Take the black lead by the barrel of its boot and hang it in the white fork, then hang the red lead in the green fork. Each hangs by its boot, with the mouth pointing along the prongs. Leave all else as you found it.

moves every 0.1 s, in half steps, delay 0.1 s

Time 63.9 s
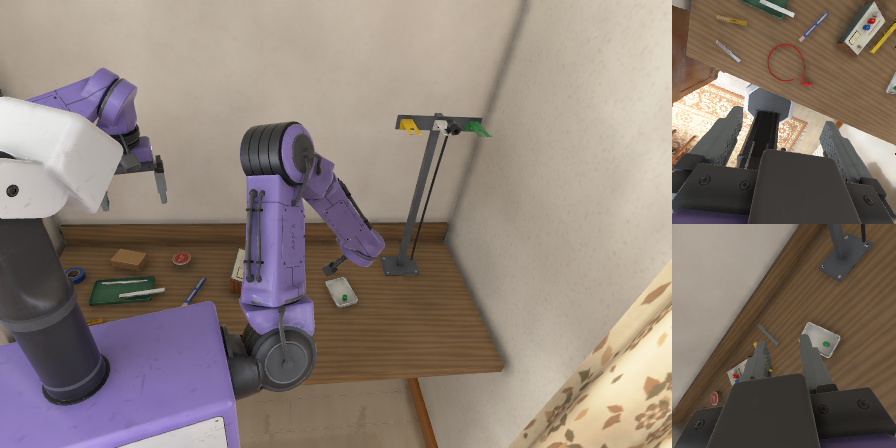C539 R525685455498568573579545460037e487579381 L411632418500600500593500536094e362591348

R372570488485492552500
R372566483483492551500e541532537
R371564477481494551500
R374564469478494541500
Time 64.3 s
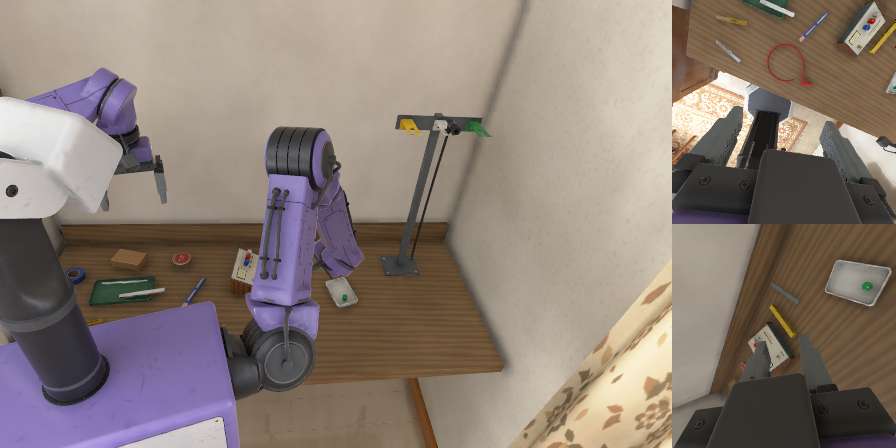C539 R503697454475571566564563457037e495582384 L412632418500600500593500536094e362591348

R378562462472494525500
R382560453467494513500
R385558444465494506500
R390556435462496501500
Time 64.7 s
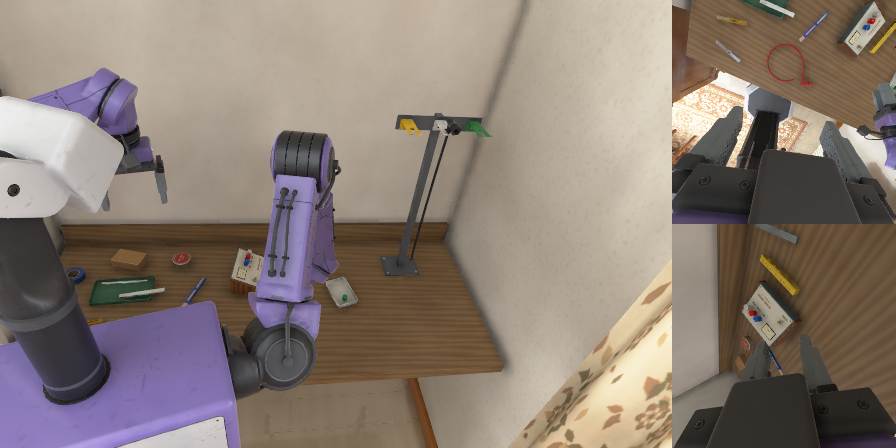C539 R482708448462576553555565447037e496586389 L412632418500600500593500536094e362591348

R393554429462496495500
R402554422459500484500
R406556408454504472500
R414554400453508461500
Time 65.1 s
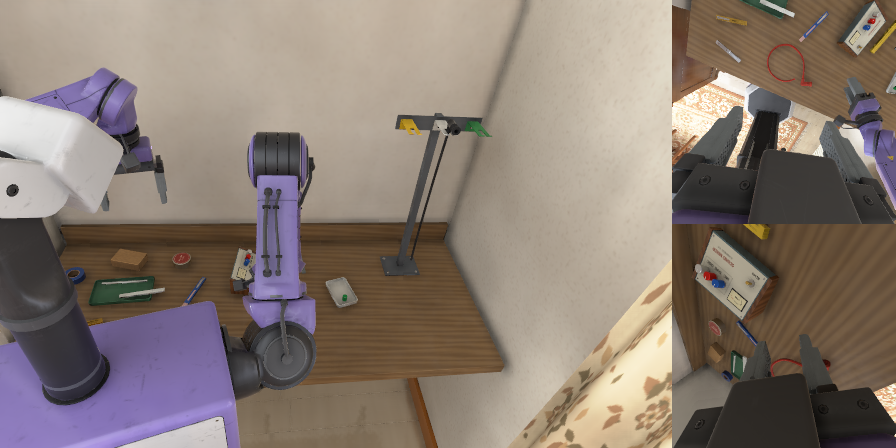C539 R464717437465588533558548434037e486588391 L412632418500600500593500536094e362591348

R423544407457508456500
R435532423464508458500
R449526433468508466500
R464520446474506476500
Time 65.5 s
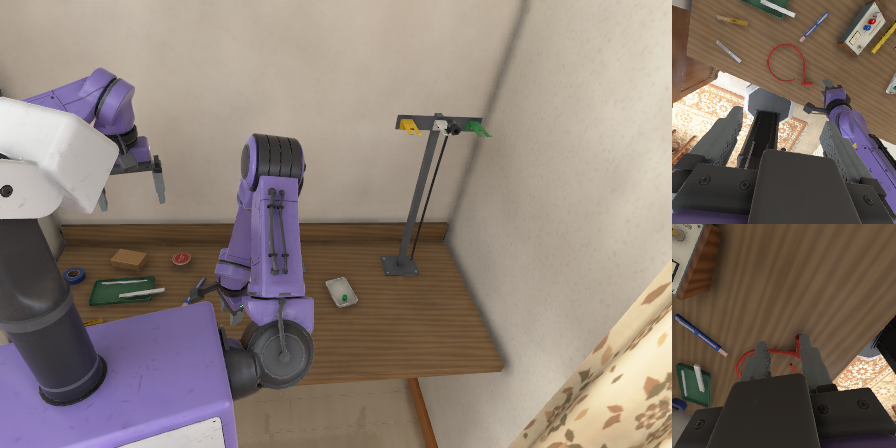C539 R451724423490599512562515423037e484591393 L411632418500600500593500536094e362591348

R475516457480504484500
R483508472488502490500
R490504483
hold
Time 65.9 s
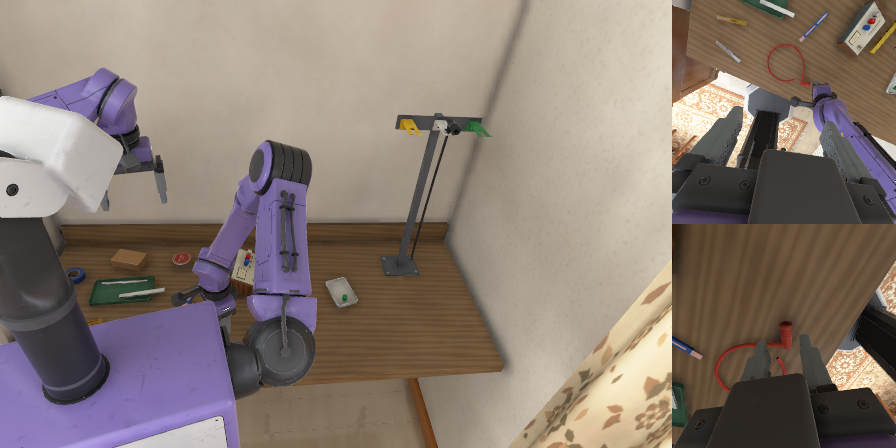C539 R446726416500600500561500421037e486597398 L411632418500600500593500536094e362591348

hold
hold
hold
hold
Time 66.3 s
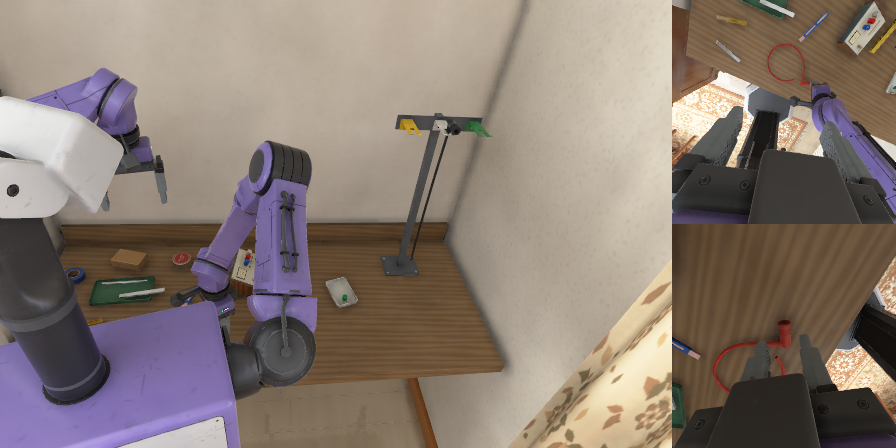C539 R446726416500600500561500421037e486597398 L412632418500600500593500536094e362591348

hold
R501504498
hold
hold
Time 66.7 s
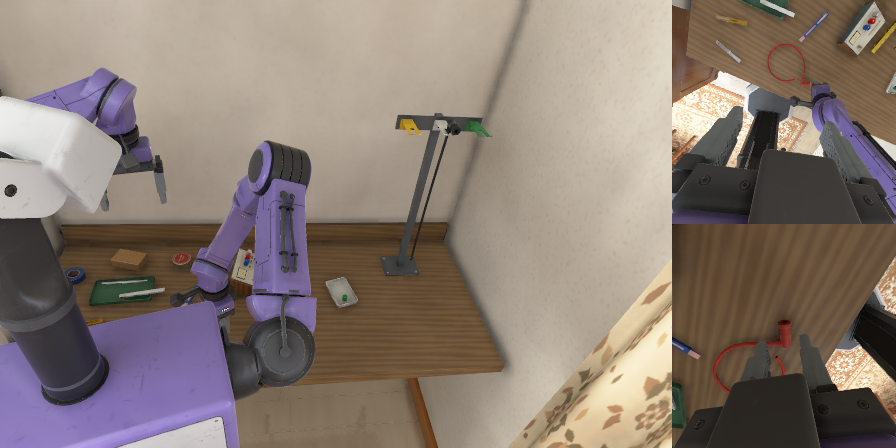C539 R446726416500600500561500421037e486597398 L411632418500600500593500536094e362591348

hold
hold
R502518494500506500500
R504538495501512498500
R504560495501520498500
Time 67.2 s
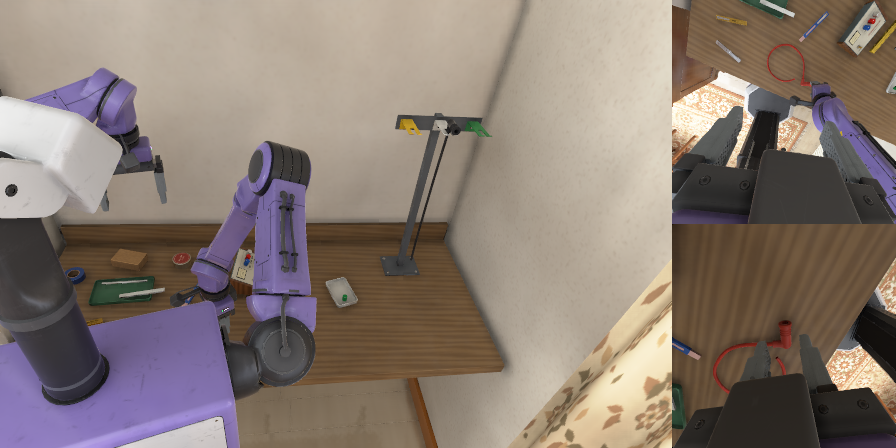C539 R446727416500600500560500420037e486597399 L411632418500600500593500536094e362591348

R504570495502524499500
R502572494502518501500
R502564494
R502550494
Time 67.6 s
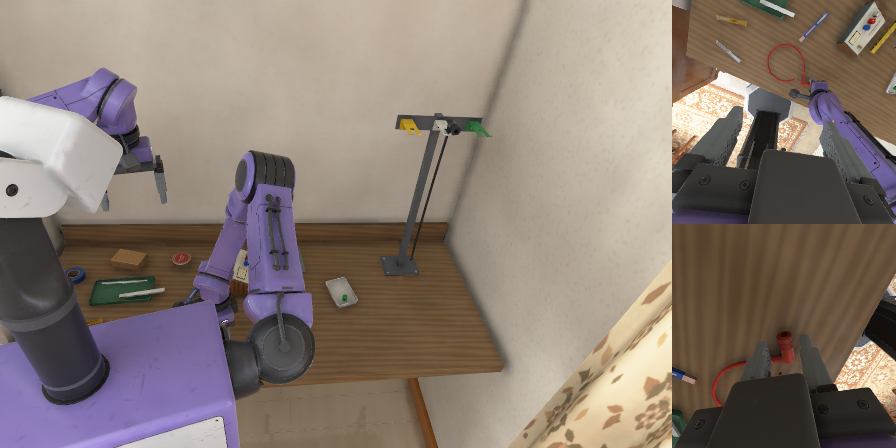C539 R447738416501600500550499413037e478604402 L411632418500600500593500536094e362591348

R502536494e487544515
R502522494
hold
hold
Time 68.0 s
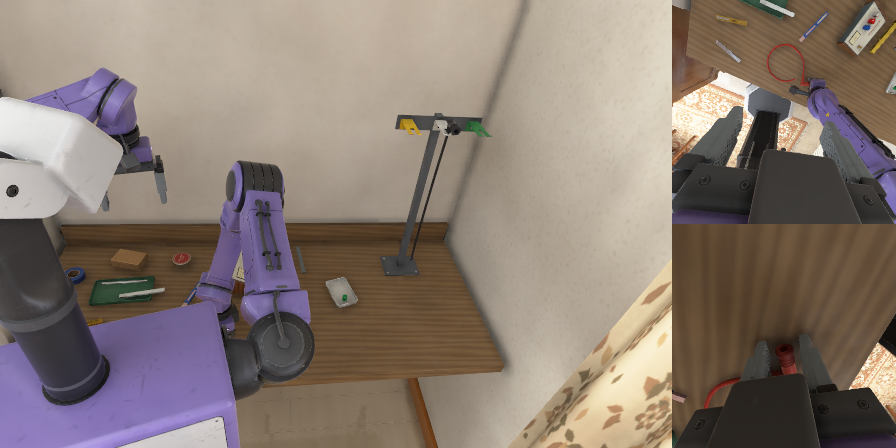C539 R447745416500600500549500413037e474610403 L411632418500600500593500536094e363591348

R501502496500500500497
R501502496500500500496
hold
R500502494500500500497
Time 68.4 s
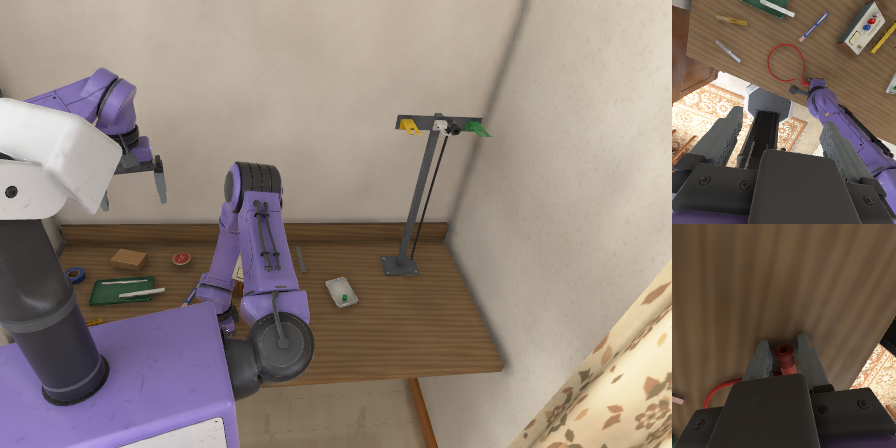C539 R447745416500600500549500413033e474610403 L411632418500600500593500536094e363591348

hold
R500502494502500501497
hold
R501502496502500501497
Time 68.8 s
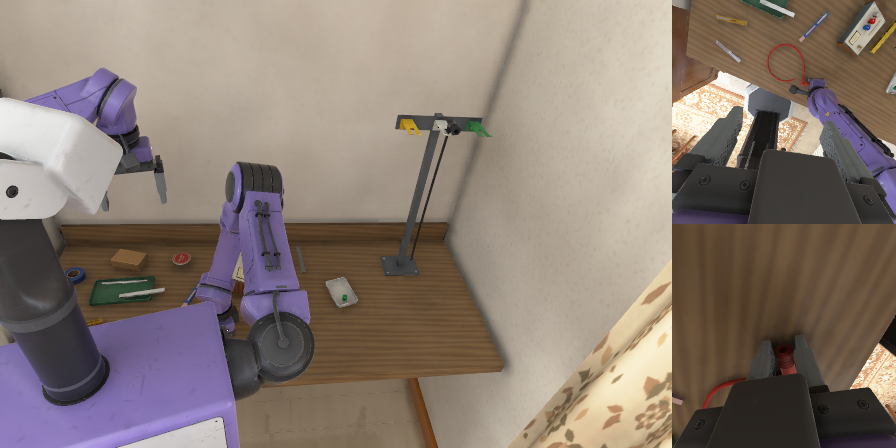C539 R447745416500600499549499413027e474610403 L411632418500600500593500536094e363591348

hold
R501502496500500500497
hold
hold
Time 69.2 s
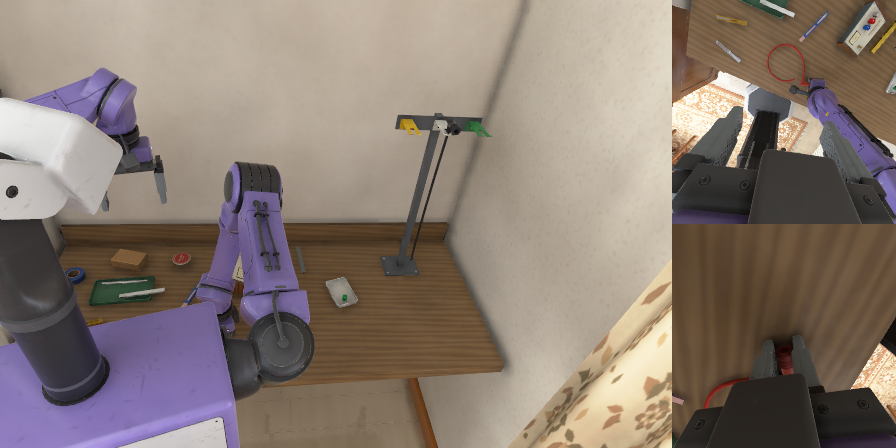C539 R447745416500600500549500413022e473610403 L411632418500600500593500536094e363591348

hold
hold
R499480496
R499460496
R502438494500504500500
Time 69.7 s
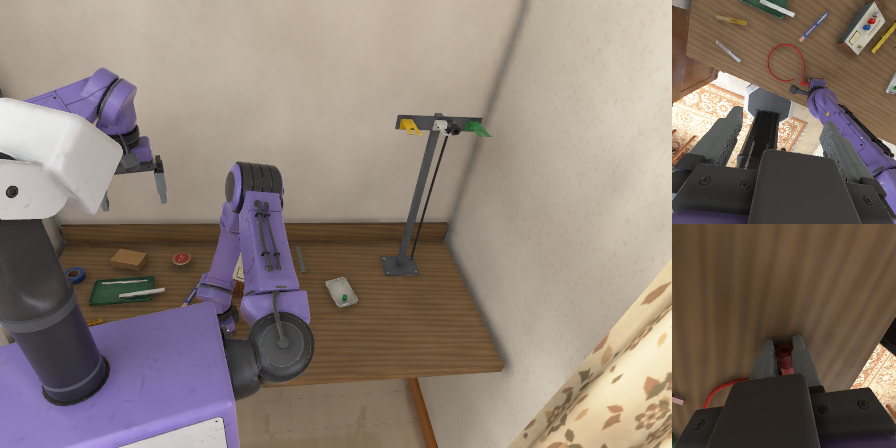C539 R447745416500600500549499413022e474610403 L411632418500600500593500536094e363591348

R504428493499510502500
R507414492497520503500e568454487
R509404492496526505500e578454481
R509398490494530507500e584454477
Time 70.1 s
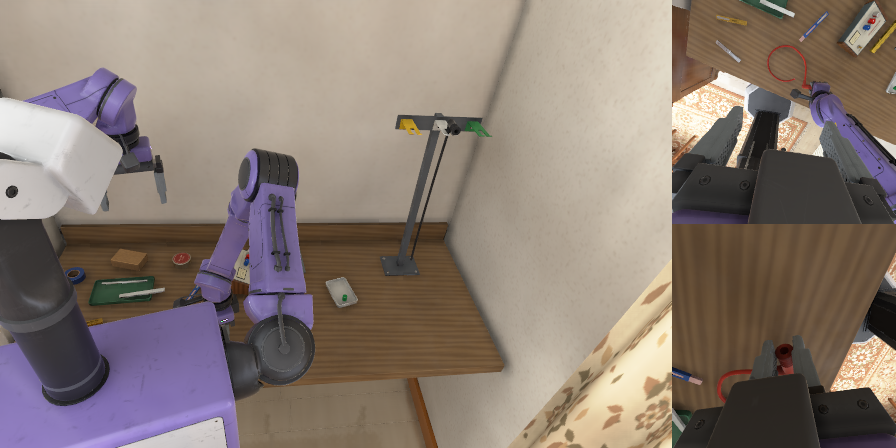C539 R447733416499600499545500411021e482601400 L411632418500600500593500536094e363591348

R511396491494532507500e588460471
R513396491492536506500e584464468
R515396492492540506497e580468463
R516396494492546506509e571470458
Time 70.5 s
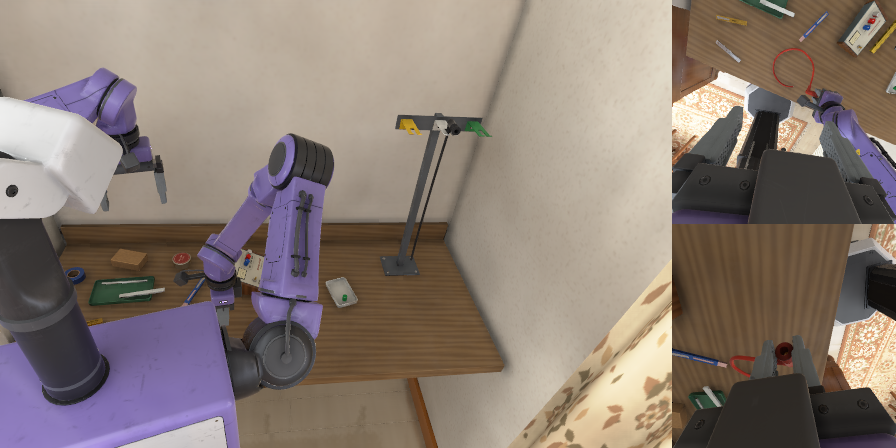C539 R449715415495600497527498404021e497590393 L411632418500600500593500536094e362591348

R518398497494554507500e561470453
R519398499494558505500e552472449
R521398500494562505500e544474448
R522398502494562505500e538476447
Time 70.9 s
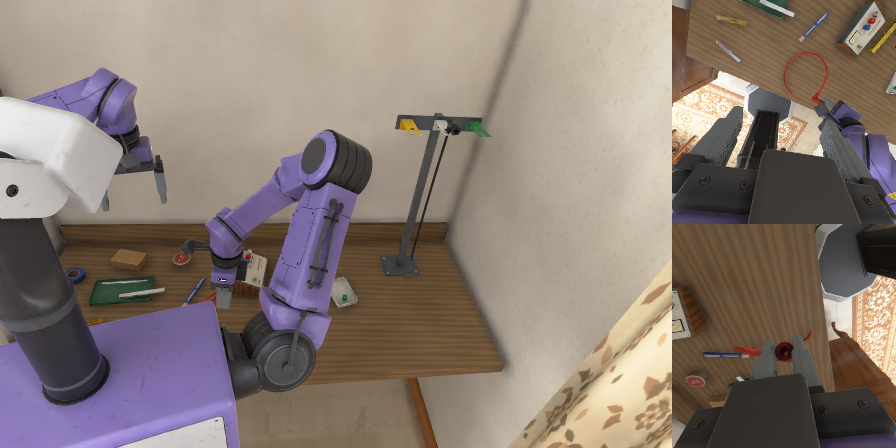C539 R451697414489599495498495400021e510583382 L411632418500600500593500536094e362591348

R522398502494562505500e532478447
R524400503494560505500e550502463
R527402502493558504500e606562500
R534406506493558504500e646628536
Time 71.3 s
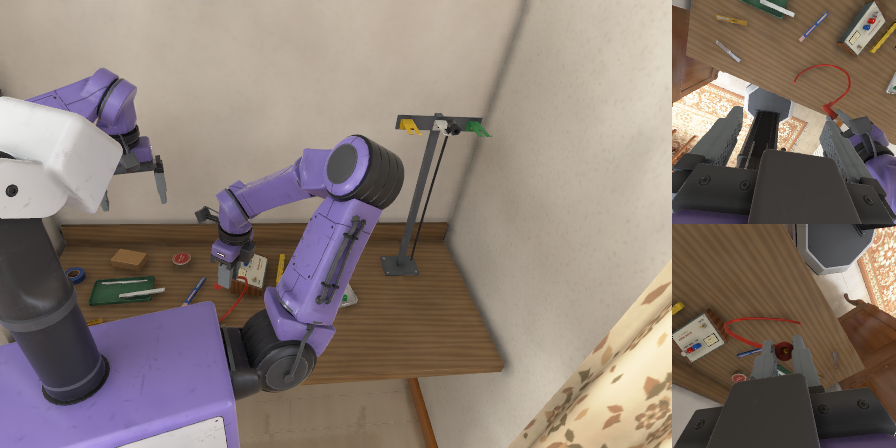C539 R455679415484599497463491407021e520578369 L411632418500600500593500536094e362591348

R548410514494562505500e647666547
R561406526501566511500e628686531
R571412527503568520500e598688514
R580422525504568528500e574692497
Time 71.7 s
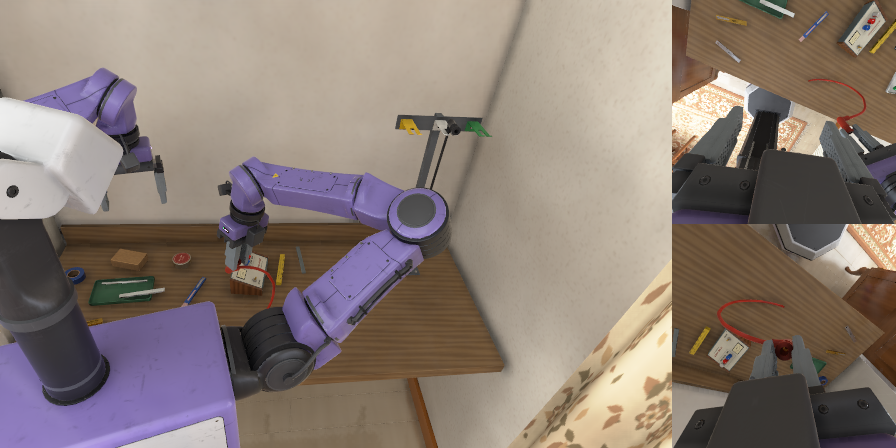C539 R461666416480598497435484426021e546604372 L412633418500600500593500536094e362591348

R588436526503568532500
R597442530505568535500e524654474
R608440538506570535500e514610460
R615460535499568533500e512572451
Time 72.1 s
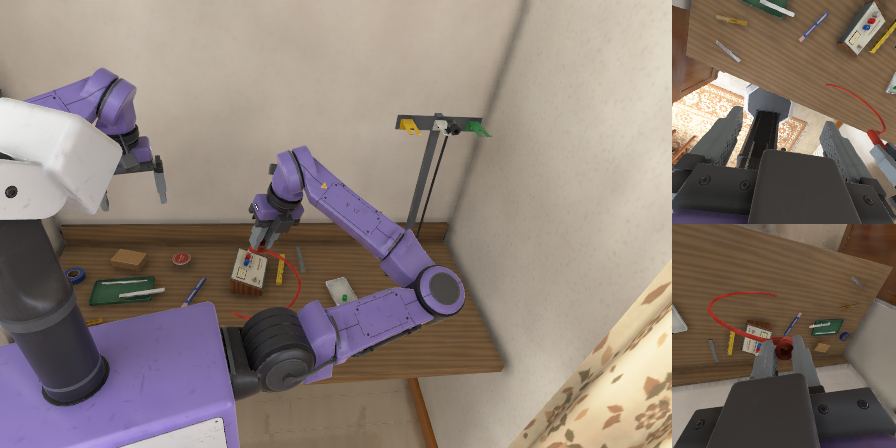C539 R474653421463592510415471455021e557642369 L411632418500600500593500536094e362591348

R617460536499568533500e510544451
R617458536499568533500e509530455
R617458536501568534500e508520459
R619456537501568534500e505516468
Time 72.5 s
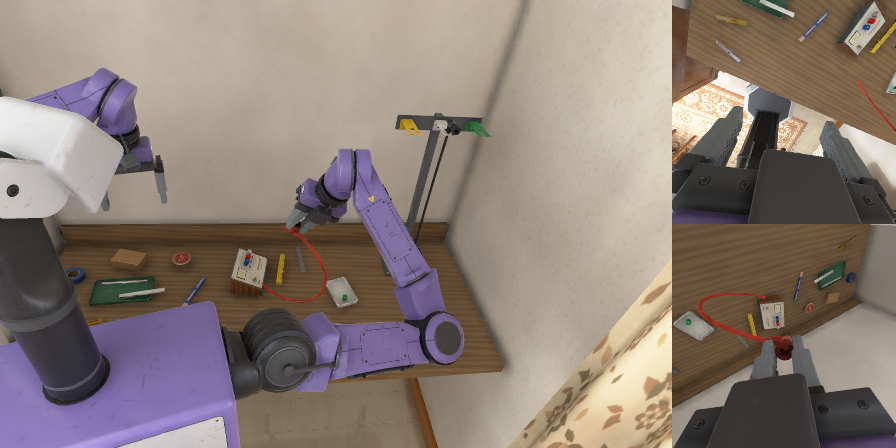C539 R493646428452583527412453491021e559656359 L411632418500600500593500536094e362591348

R619456537501568534500e502514478
R620456537500568535500
R620456537500568535500
R622456538502568536500e500500500
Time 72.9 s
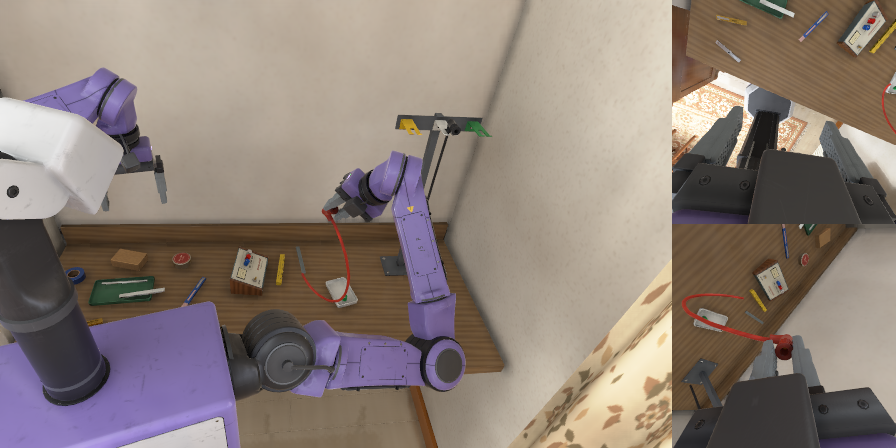C539 R513638434451573547427436523021e559661352 L412632418500600500593500536094e363591348

R623456536502568536500e502492499
R619460535502568536500
R613460533501568534500
R609460534504562530500
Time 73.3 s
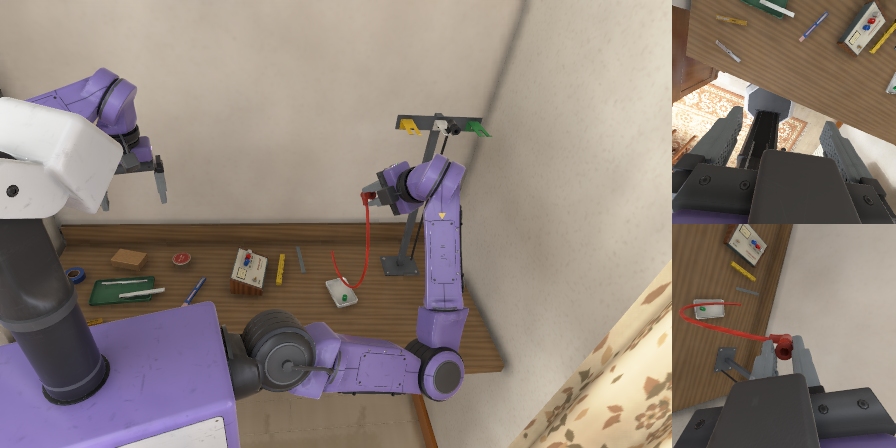C539 R533631441458563566456423546021e559663350 L411632418500600500593500536094e362591348

R606460535508554523500e505476518
R604458536513542514500e509470513
R602458536517534505500
R598456535521528500500
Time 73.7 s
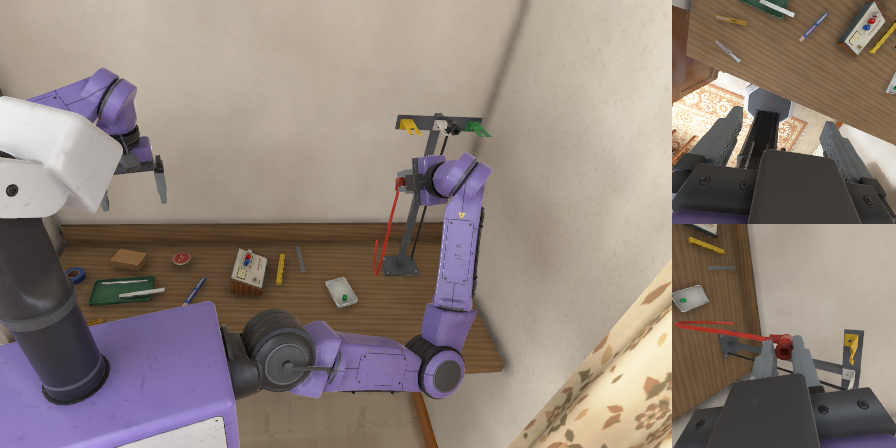C539 R551624447472555579485416553021e559662351 L411632418500600500593500536094e362591348

R596456536521524498500
R591456537522524496500
R587458536520524495500e505466520
R586458533520524495500e506462514
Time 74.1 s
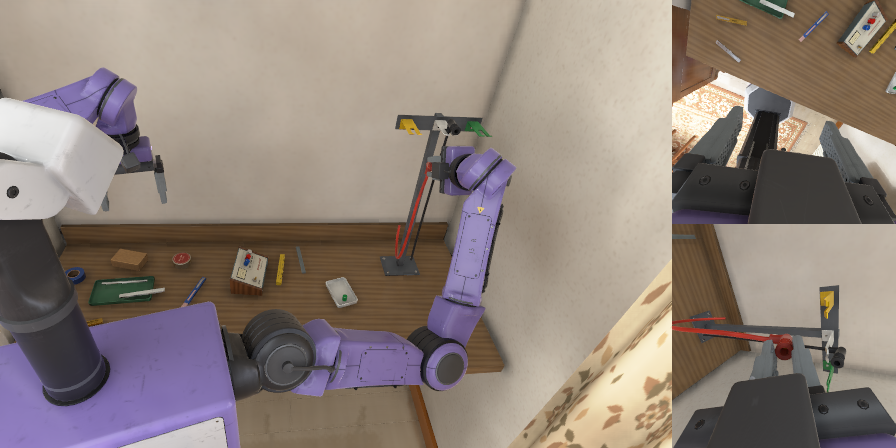C539 R567616453484545588492411545021e560659353 L411632418500600500593500536094e363591348

R586458533522524496500e505462518
R586458533522524496500
R586458533522524496500
R584458533521522498500
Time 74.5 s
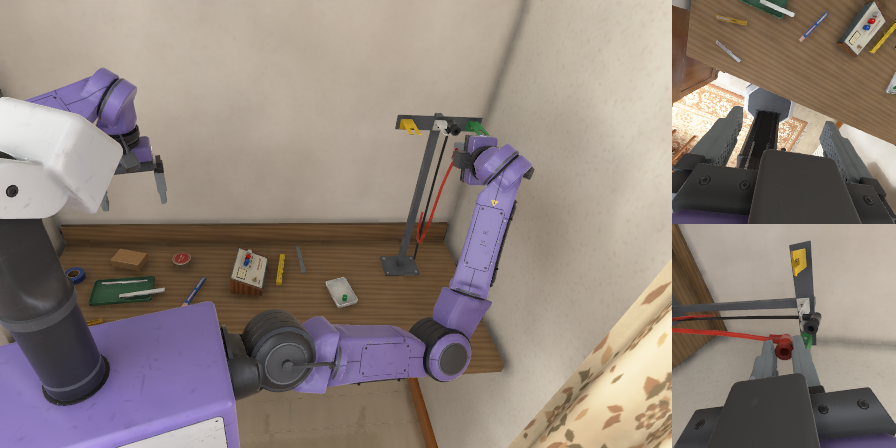C539 R581609459497535594495406534021e560654355 L411632418500600500593500536094e362591348

R581460530520522497500e502458523
R568466524518520497500
R550474515513516498500
R529484506
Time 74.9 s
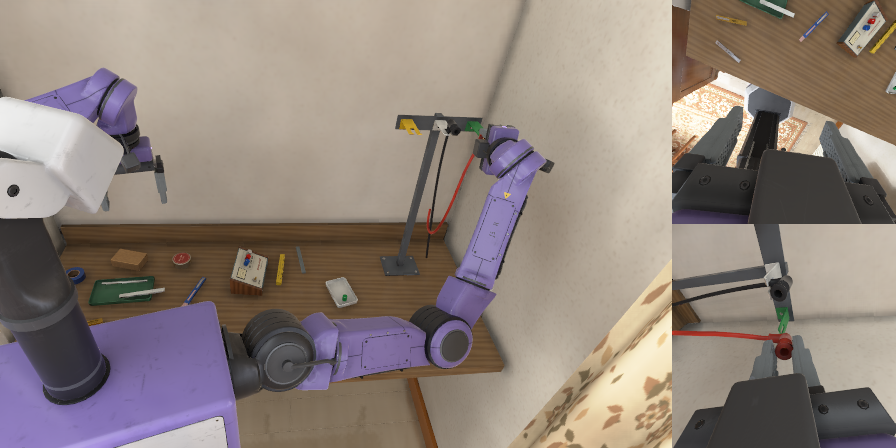C539 R595603465509524597497403524021e561650358 L411632418500600500593500536094e362591348

hold
hold
hold
hold
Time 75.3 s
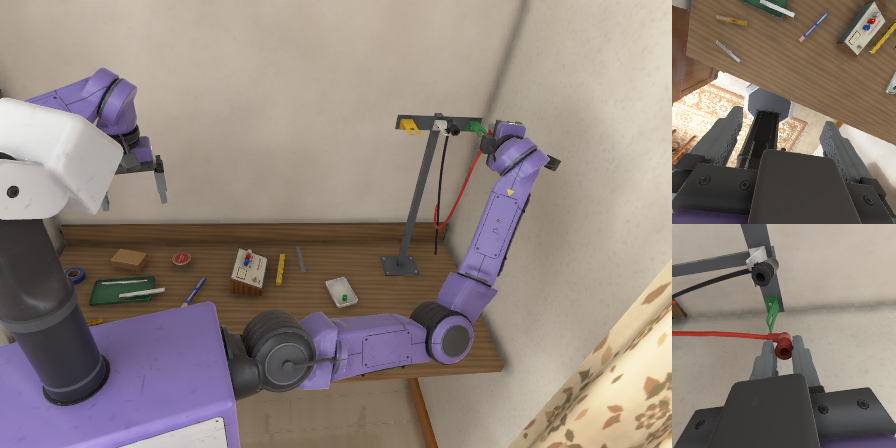C539 R599600466513521597498402521021e561648359 L411632418500600500593500536094e363591348

hold
hold
hold
hold
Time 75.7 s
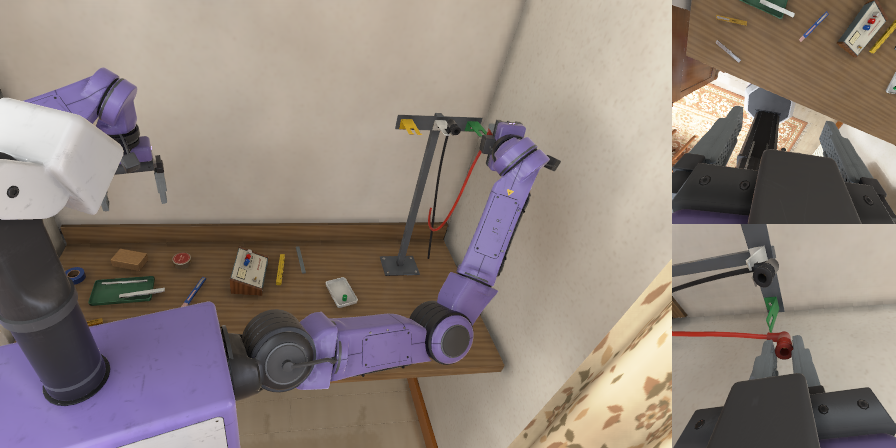C539 R599601466513521597498402521021e561648359 L411632418500600500593500536094e363591348

hold
hold
hold
hold
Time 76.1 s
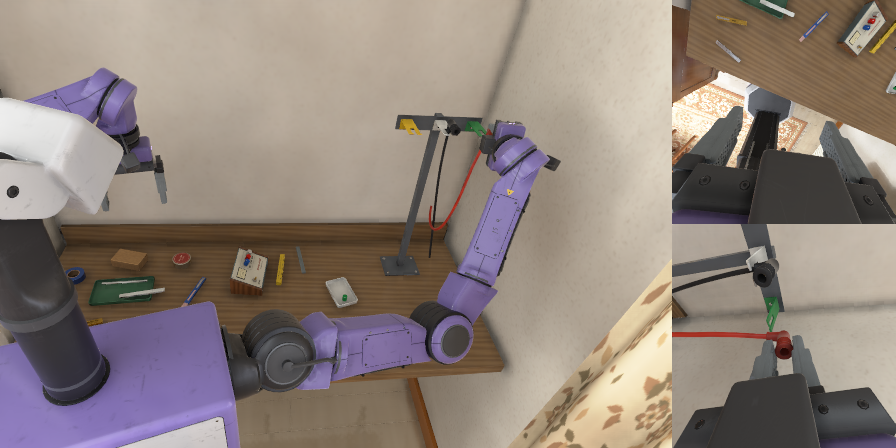C539 R599601466513521597498402521021e561648359 L411632418500600500593500536094e363591348

hold
hold
hold
hold
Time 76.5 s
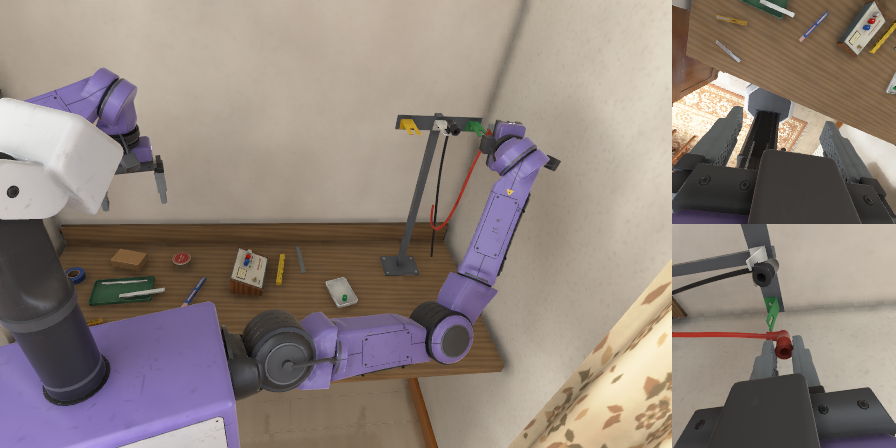C539 R599601466513521597498402521021e561648359 L411632418500600500593500536094e363591348

hold
hold
hold
hold
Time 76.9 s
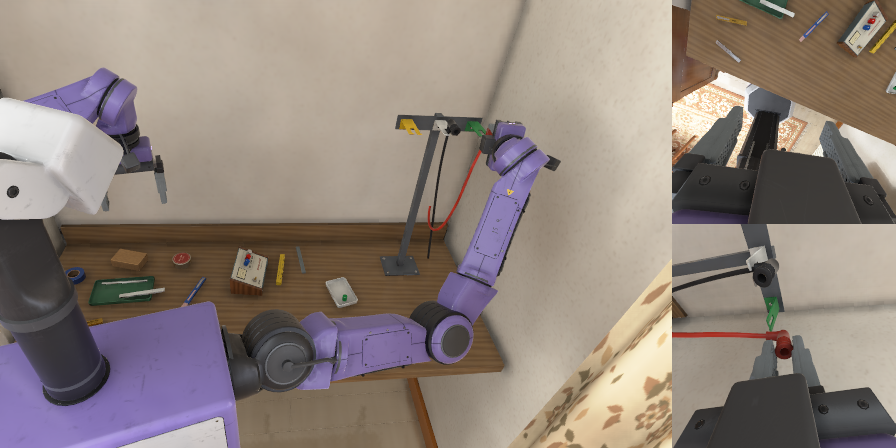C539 R599601466513521597498402521021e561648359 L411632418500600500593500536094e363591348

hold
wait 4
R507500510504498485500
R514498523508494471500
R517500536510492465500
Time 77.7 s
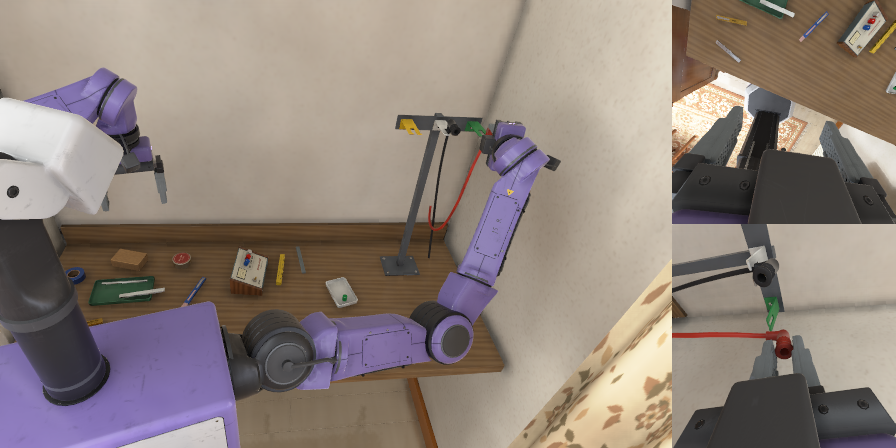C539 R599601467513520597496402521021e561648359 L411632418500600500593500536094e363591348

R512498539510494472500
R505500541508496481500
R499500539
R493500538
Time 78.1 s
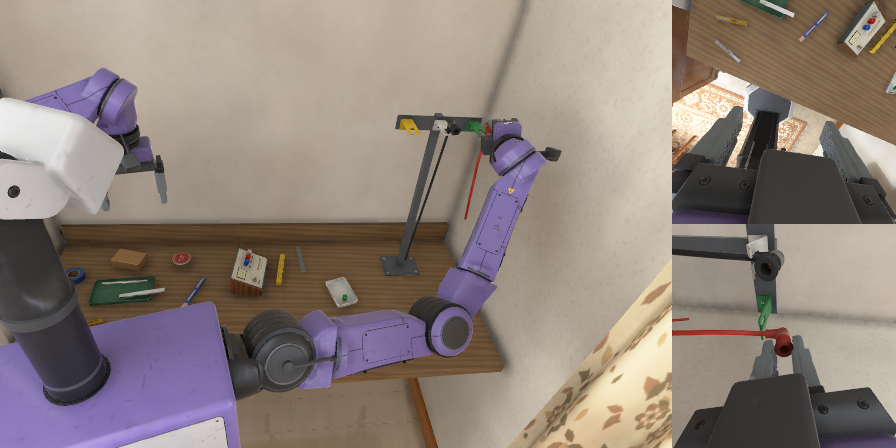C539 R601601474512513598478404516021e560646361 L412632418500600500593500536094e363591348

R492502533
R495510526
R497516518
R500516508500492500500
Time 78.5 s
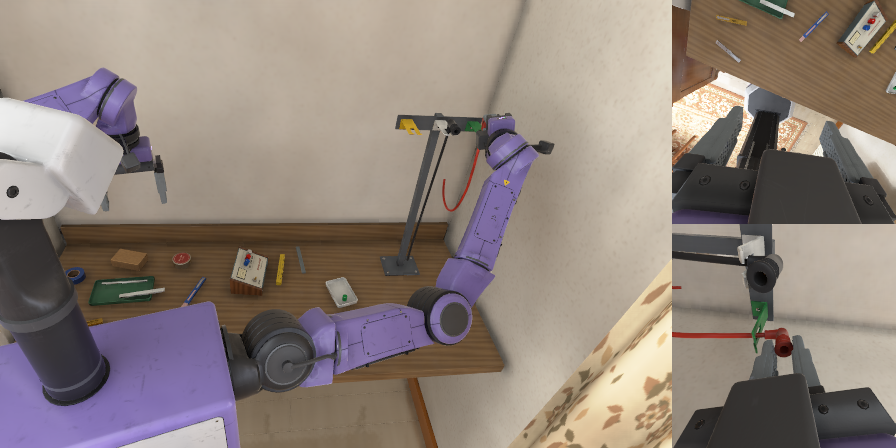C539 R600601481512512598477404515021e560642364 L411632418500600500593500536094e363591348

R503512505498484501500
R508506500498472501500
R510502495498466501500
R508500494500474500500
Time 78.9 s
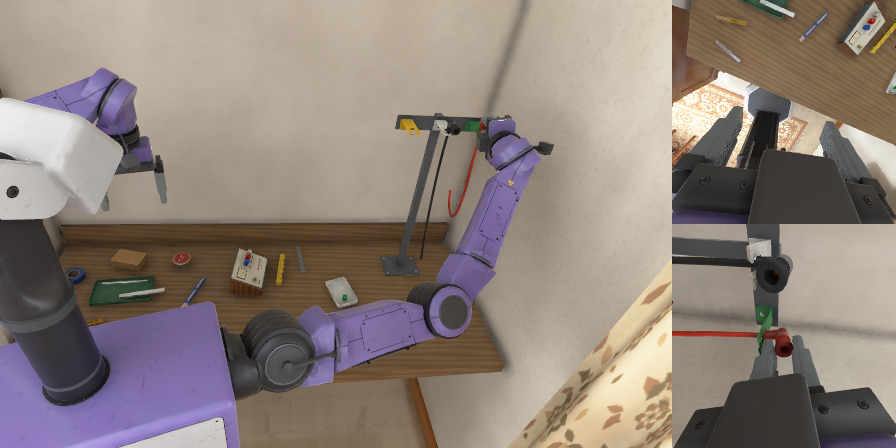C539 R601603483502513599476404513021e558637367 L411632418500600500593500536094e363591348

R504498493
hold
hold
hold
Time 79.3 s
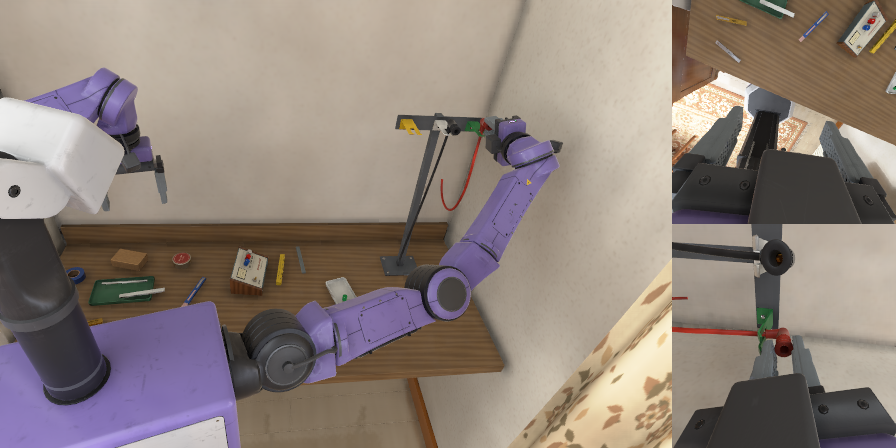C539 R602603483493513599475404511021e558634369 L412632418500600500593500536094e363591348

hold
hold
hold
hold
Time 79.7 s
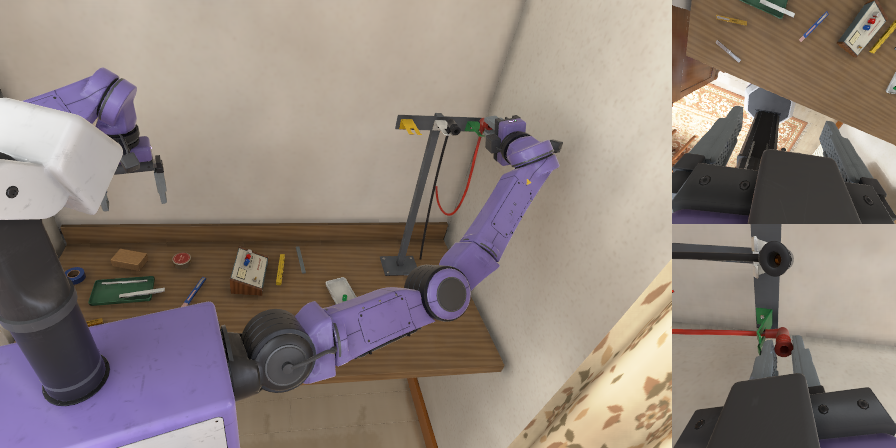C539 R602603483493513599475404511021e558634368 L411632418500600500593500536094e363591348

hold
hold
hold
hold
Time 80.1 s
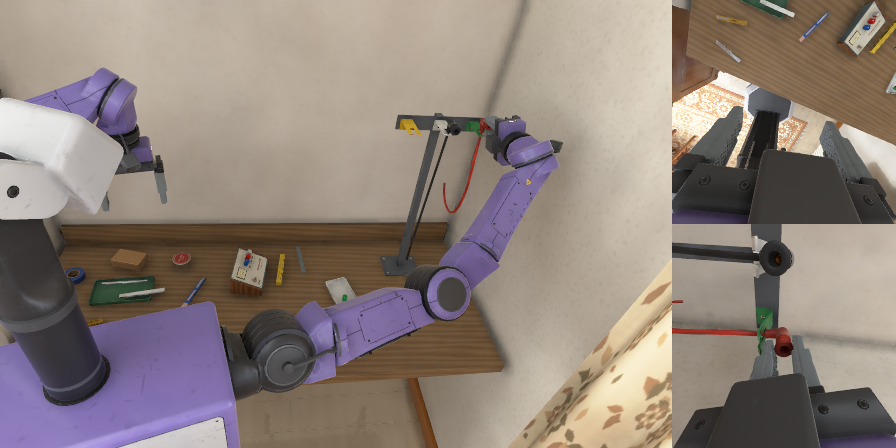C539 R602603483493513599475404511021e558634368 L411632418500600500593500536094e363591348

hold
hold
hold
hold
